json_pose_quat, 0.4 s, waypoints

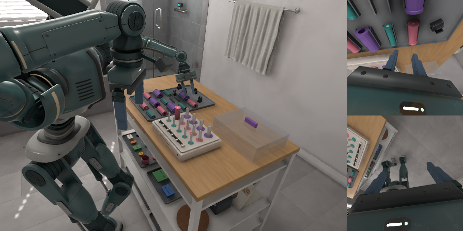R 349 -227 379, 0 0 -100, 0 -100 0, 110. L 431 482 95, 32 -30 -90, 90 38 19, 37. Base. Camera 518 -667 662, -12 84 -53, 98 18 5
{"right": {"position": [0.349, -0.227, 0.379], "rotation": [0.000, -1.000, 0.000, 0.000], "gripper": 0.110}, "left": {"position": [0.431, 0.482, 0.095], "rotation": [0.223, 0.555, 0.801, -0.035], "gripper": 0.037}, "base": [0.000, 0.000, 0.000]}

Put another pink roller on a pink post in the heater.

{"left": {"position": [0.438, 0.524, 0.061], "rotation": [0.339, 0.397, 0.837, -0.162]}}
